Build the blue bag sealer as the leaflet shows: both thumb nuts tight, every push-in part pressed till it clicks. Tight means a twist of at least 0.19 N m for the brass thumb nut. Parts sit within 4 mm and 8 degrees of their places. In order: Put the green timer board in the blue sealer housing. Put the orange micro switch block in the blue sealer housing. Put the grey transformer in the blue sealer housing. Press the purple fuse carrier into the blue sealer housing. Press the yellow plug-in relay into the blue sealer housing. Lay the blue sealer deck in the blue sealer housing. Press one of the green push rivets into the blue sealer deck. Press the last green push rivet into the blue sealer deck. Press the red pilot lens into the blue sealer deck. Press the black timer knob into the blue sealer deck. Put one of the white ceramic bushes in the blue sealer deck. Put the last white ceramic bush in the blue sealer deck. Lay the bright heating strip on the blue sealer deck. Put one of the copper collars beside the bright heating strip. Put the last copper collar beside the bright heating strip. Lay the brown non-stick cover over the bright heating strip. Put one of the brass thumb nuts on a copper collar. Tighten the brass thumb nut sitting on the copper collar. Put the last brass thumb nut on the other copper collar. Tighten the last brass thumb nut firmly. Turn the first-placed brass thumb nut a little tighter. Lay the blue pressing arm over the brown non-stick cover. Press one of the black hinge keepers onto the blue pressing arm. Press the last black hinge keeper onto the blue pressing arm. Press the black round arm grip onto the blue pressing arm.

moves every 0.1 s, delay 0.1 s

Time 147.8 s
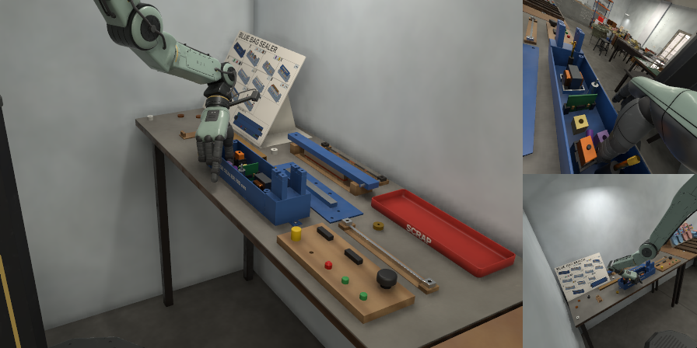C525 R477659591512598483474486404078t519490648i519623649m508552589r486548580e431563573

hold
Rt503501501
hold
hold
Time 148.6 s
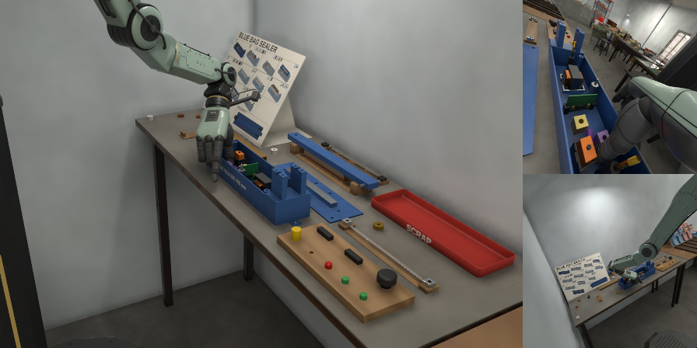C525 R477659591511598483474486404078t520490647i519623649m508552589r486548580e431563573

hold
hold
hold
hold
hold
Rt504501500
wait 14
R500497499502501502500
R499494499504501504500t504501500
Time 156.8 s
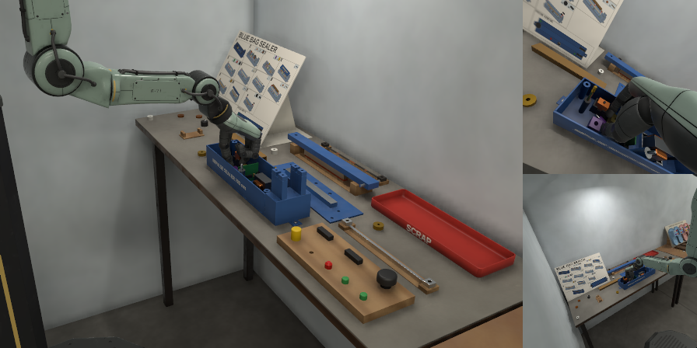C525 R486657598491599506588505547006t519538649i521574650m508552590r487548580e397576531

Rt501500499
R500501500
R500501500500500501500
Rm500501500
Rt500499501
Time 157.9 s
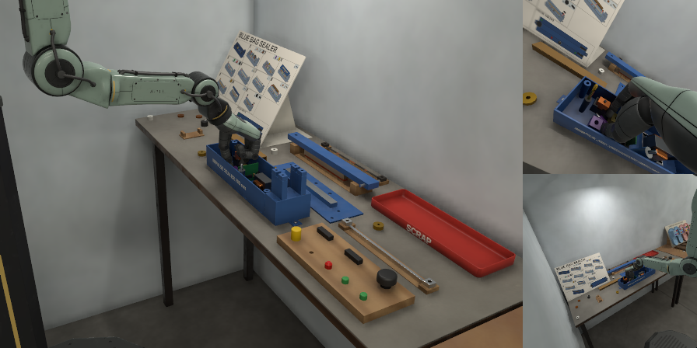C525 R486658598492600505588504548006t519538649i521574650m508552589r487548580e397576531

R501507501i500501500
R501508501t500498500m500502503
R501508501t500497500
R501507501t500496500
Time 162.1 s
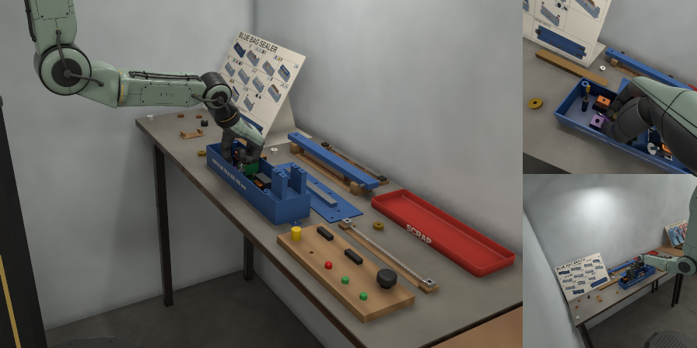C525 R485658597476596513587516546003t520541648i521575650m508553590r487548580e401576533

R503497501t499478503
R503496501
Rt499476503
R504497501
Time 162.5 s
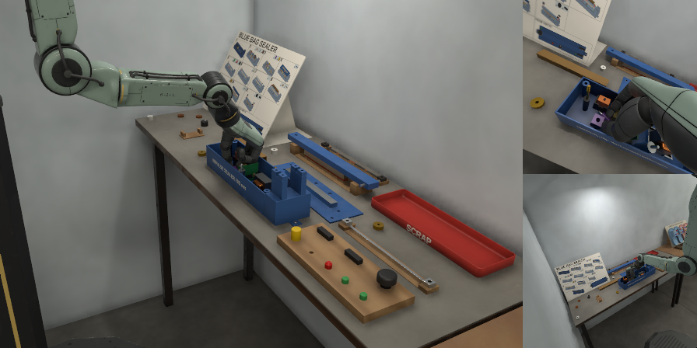C525 R484658597474596513587517547002t520543647i521574650m508554591r487548580e401576533

Rt500475503m499509508
Rt500474503
Rm499508507
Rt500473503
hold
Rt499472503m500507506
R504494502500498499500
R504491501500498498500t500471502i500501500
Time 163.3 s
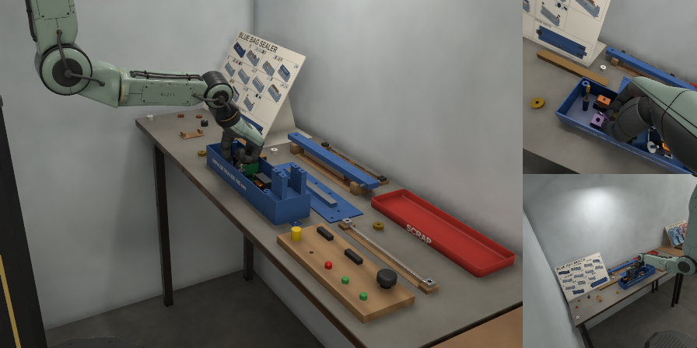C525 R484657597474596513587518547002t520543647i521574650m508554592r487548580e401576533

R505489501501499497500t500471502m499506505
R505488501501499496500m499506505
R503489501500498497500m499506505
R498495499499498498500t498488501m500497497
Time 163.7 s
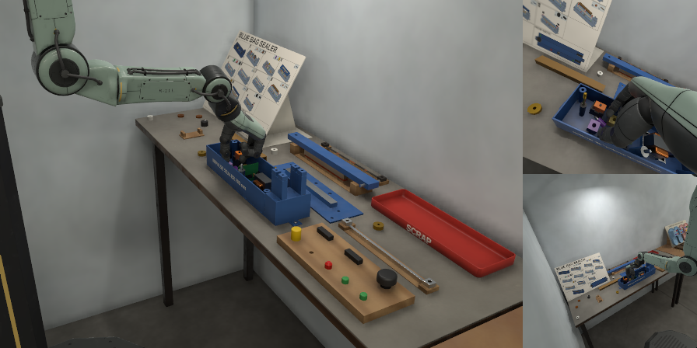C525 R486653598478597514587513547022t521526649i521575650m508559596r487548580e400576533

R498494499499499498500t498493501i500499500m500494494
R497493498500499498500t498497501m500494494
R498493498500500497500t498501500m500497497
R499493499t499503500
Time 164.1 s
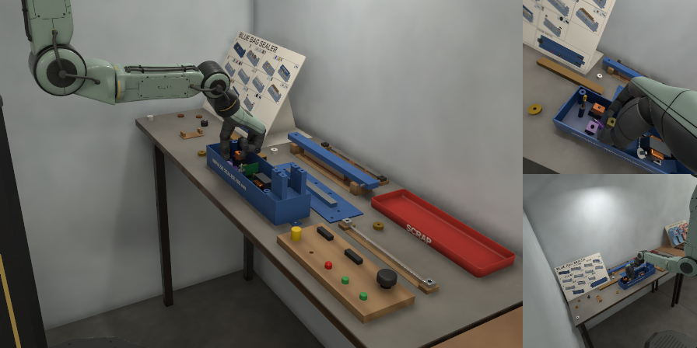C525 R486650597482597513587510548020t520525650i521574650m508554591r487548580e399576532

R500496500500500499500t499505500m500499499
R500499500t501510499i500501500
Rt501510499
R500500500t501508499
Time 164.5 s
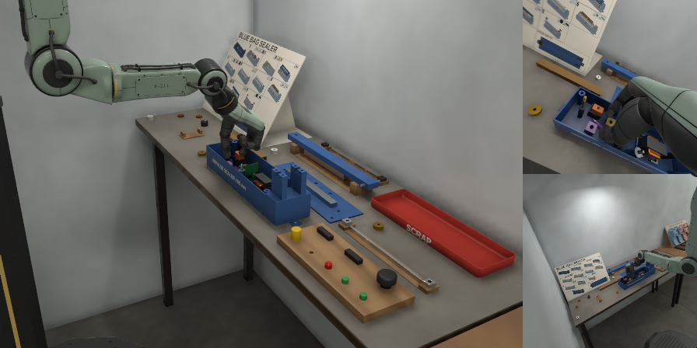C525 R486649597483598513588509547013t519531649i521574650m508553590r487548580e397576531

hold
Rt500503500
hold
hold
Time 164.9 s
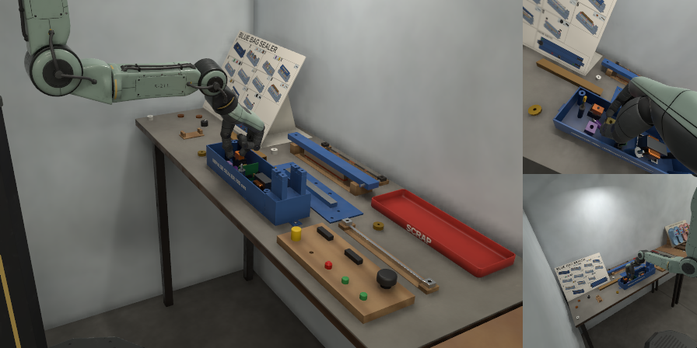C525 R486649597483598513588509548007t520537649i521574650m508553590r487548580e397576531

R500485501501498499500t500498500i500503500
R500473501501496499500t500494500i499506500
R499480501502495498500t500491500i499509500
R499493503504493498500t500489500i499511500
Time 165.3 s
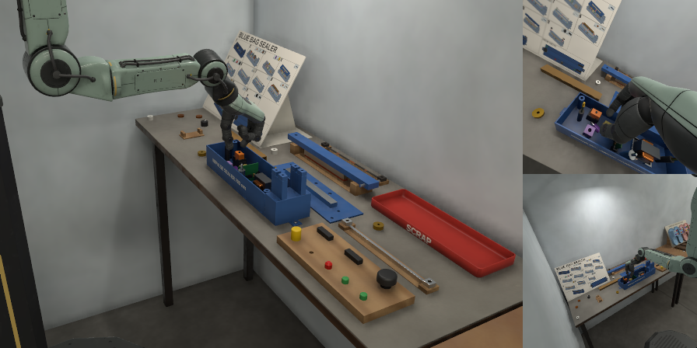C525 R486642598484598514586507551012t520535649i521578650m508553590r487548580e396576531

R499499504505492498500t500488500i499511500
R500499504505492497500t500488500i499511500
R500499503504492497500t500488500i499511500
R499499503504492498500t500488500i500511500
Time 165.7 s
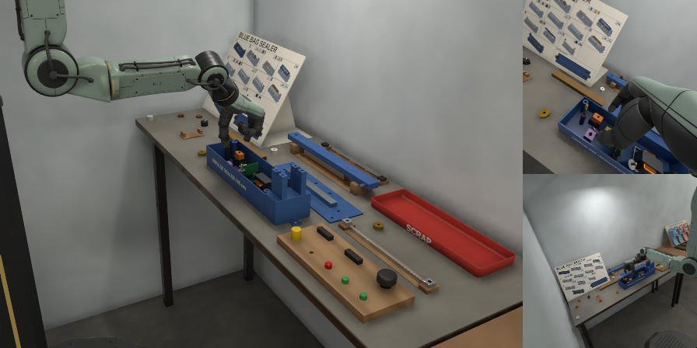C525 R486641599486597519579499561033t520521649i520592650m508553590r487548580e395576531

R499499503505492498500t500489500i500511500
R500499504505492497500t500489500i500511500
R500499504504492497500t500489500i500511500
R500499503504492497500t500488500i500511500
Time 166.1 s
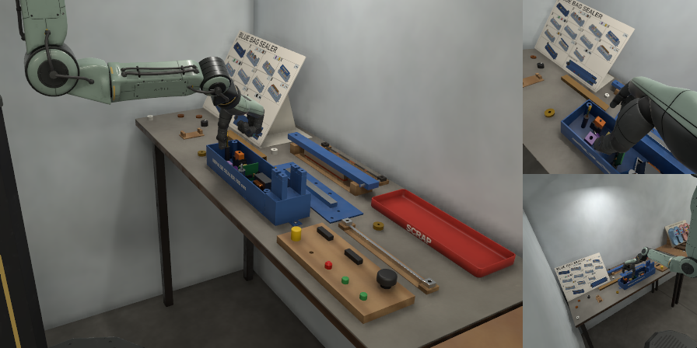C525 R486640601488596523571492570053t520507649i519606650m508553590r487548580e396576531

R499499503505492497500t500488500i500511500
R499500503505492498500t500489499i500511499
R499500503504492498500t500490498i500510498
R500499504504492498500
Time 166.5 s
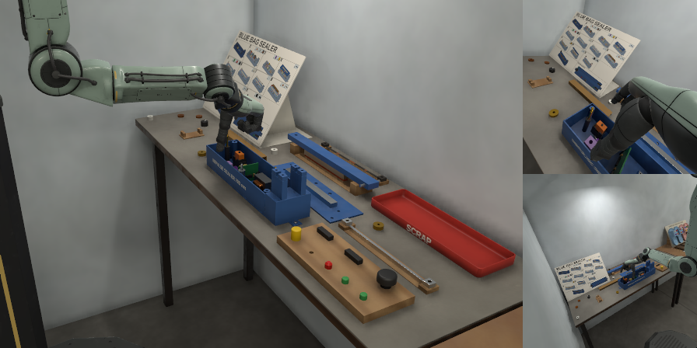C525 R486640603488595529561484578075t520492649i519620650m508553590r487548580e398576532

R500499504505492497500
R500499503505492497500
R499499503504492498500
R500499503504492498500
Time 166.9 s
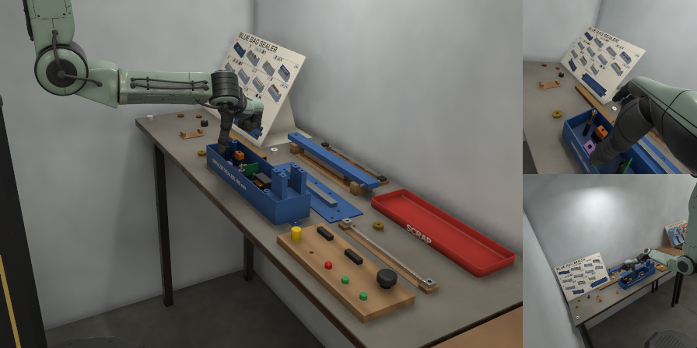C525 R485639605489594534550476583082t519487647i519625648m508553590r487548580e401576533

R500499503504492497500
R500499504504492497500
R499499504505492498500
R499499503505492498500
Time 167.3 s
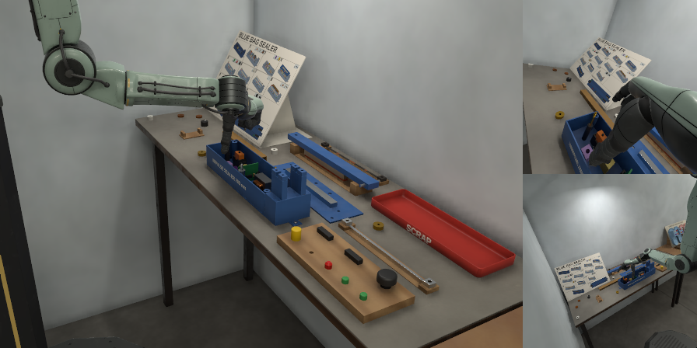C525 R485639607488592538538469587082t519487647i519625648m508553590r487548580e405576534

R500499503504492497500
R500500504504492497500
R500499504504492498500
R500500503504492498500
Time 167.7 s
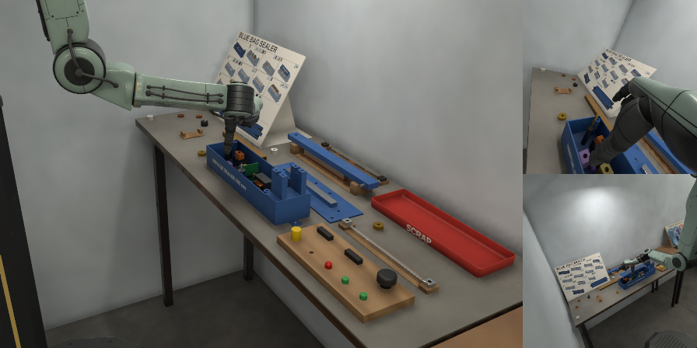C525 R485638608487589543525461589082t519487647i519625648m508553590r487548580e409575535

R500503503504493498500
R500507502503495499500
R500514501501497499500
R500519500
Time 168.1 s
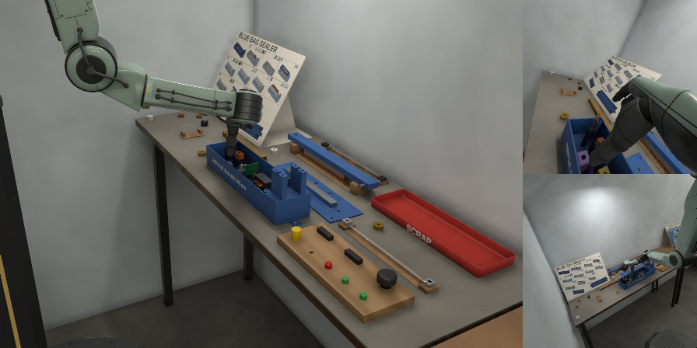C525 R485641610485588546516456588082t519487647i519625648m508553590r487548580e415575536

R500522500
R500522500
R500517500
R500513500
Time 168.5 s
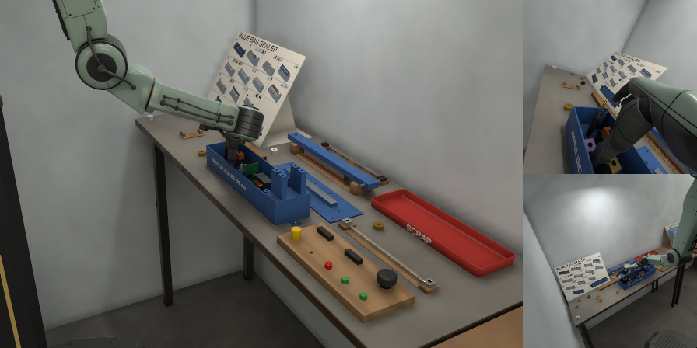C525 R485650610485587546515456589082t519487647i519625648m508553590r487548580e420574538

R501509500
R500508500
R499505500
hold
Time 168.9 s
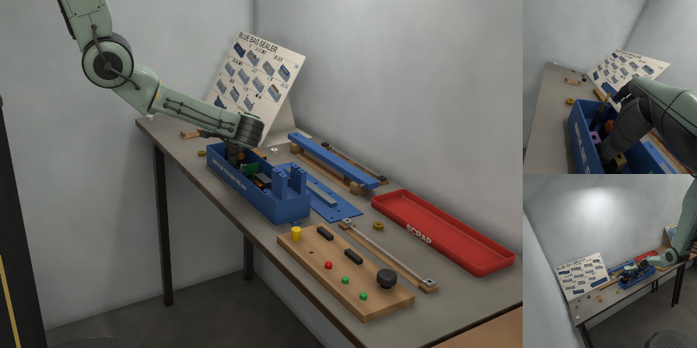C525 R485654610485588546515456589083t520487647i519625648m508553590r487548580e423573538

hold
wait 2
Rt500499500
hold
hold
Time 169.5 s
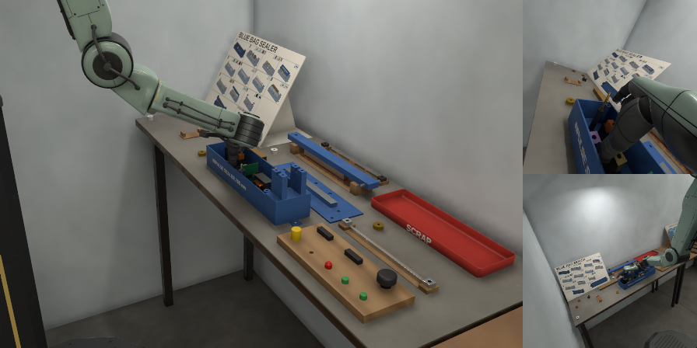C525 R485654610485588545515457589082t520488648i519625648m508553590r487548580e423573538

Rt500498499
hold
R500501499
R500501500t500498499
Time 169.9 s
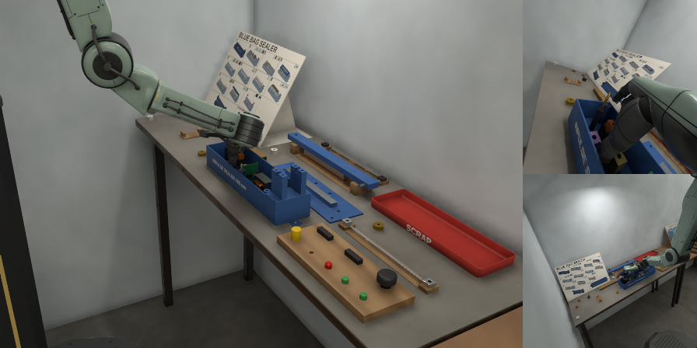C525 R485654610485588545515457589082t519488647i519625648m508553590r487548580e423573538

R501501501t500498499
R501501502
R501501502t499500499
R502501502t499503500
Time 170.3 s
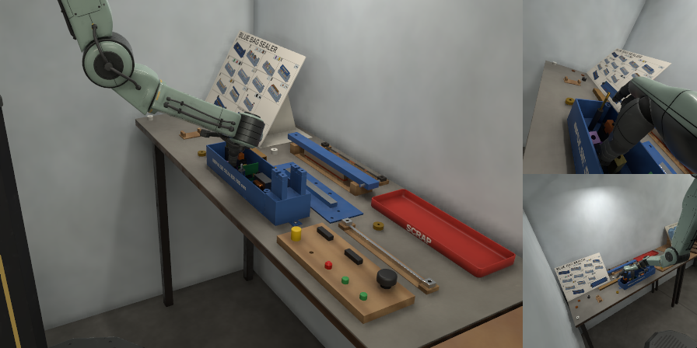C525 R485654610485588545515457589084t521486646i519625648m508553590r487548580e423573539

R502501502t499506501
R502501502
R502501502
hold
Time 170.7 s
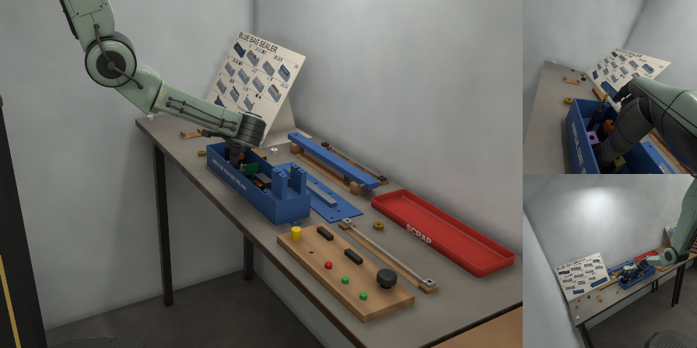C525 R486654611485588545515457589080t520490647i519625648m508553590r487548580e424573539

hold
R500501501
hold
hold
hold
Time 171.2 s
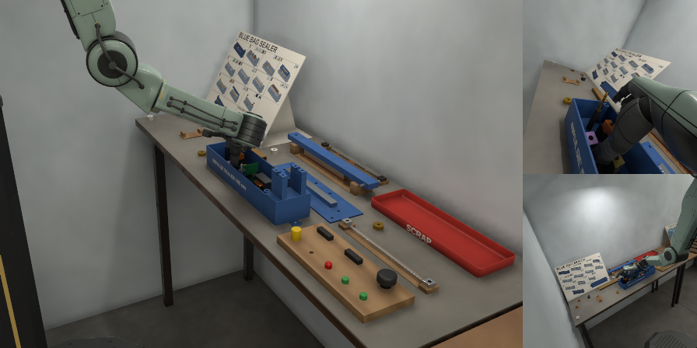C525 R486654611485588545515457589079t521491647i519625648m508553590r487548580e425573539

Rt498501500
hold
hold
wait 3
R499495500
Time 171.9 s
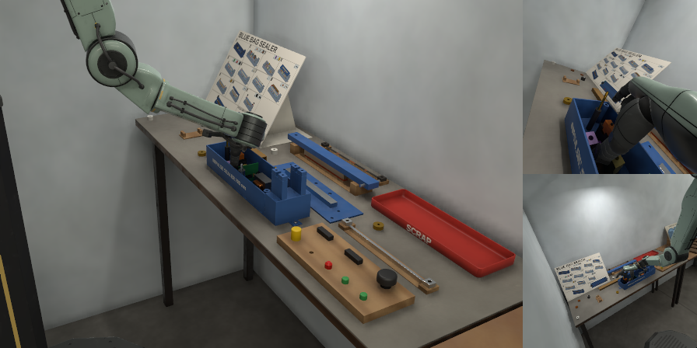C525 R486654611485588545515457589079t520491647i519625648m508553590r487548580e425573539

R498488499
R498480498t500498501
R498475499t500508502i500492502
R499472499500501501500t501512502i500489502
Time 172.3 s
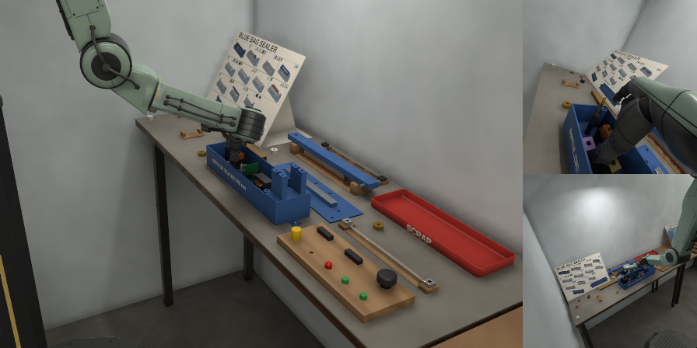C525 R486649610485588546515456589079t519491647i519625648m508553590r487548580e421574538

R500474499500502501500t501514501i500486502
R500484498499504501500t500510499i500488500
R499494497497507502500t500509499i500489500
R499499497496509503500t500509500i500490500
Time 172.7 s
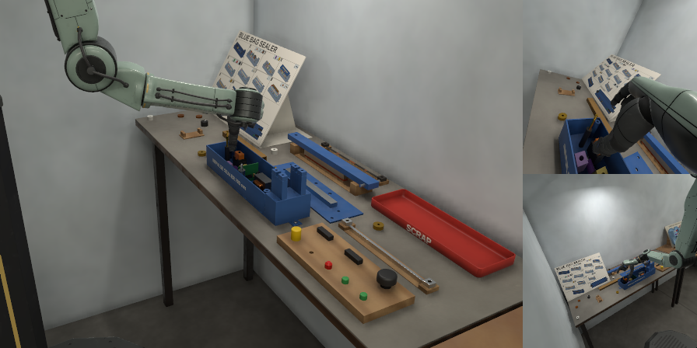C525 R486639610486588545519458589058t520505649i519610650m508553590r487548580e414575536

R499501496496509502500t500510500i500490500
R499502496496509502500t500511500i500489500
R499503496496510502500t500510500i500489500
R500502496495510502500t500509500i500489500
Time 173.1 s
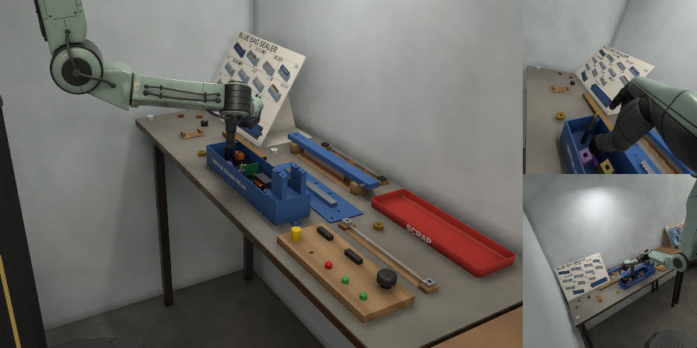C525 R485639608489591541533465588039t520516649i519597650m508553590r487548580e407576535

R499502495495509502500t500509500i501489500
R500502495496509502500t500509500i501489500
R499503496496510502500t500509500i500494500
R500502496495510502500t500503500i500496500
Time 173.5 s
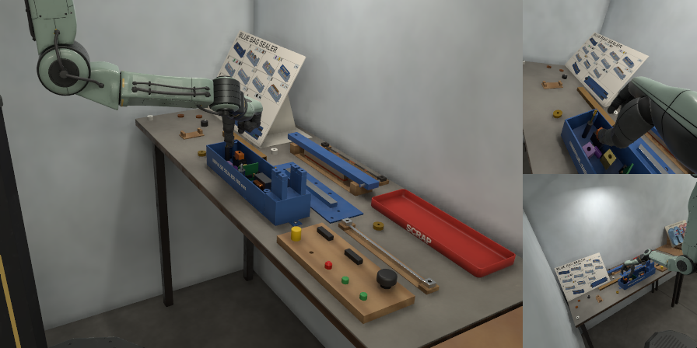C525 R485640606491593536546472584022t519527649i520584650m508552589r487548580e401576533

R499502496495510502500t500503500i500498500
R500502496496509502500t500502499i500494499r500500499
R500502496496509502500t500501500i500499500r499500500
R500502496495510502500t500501500r499500500
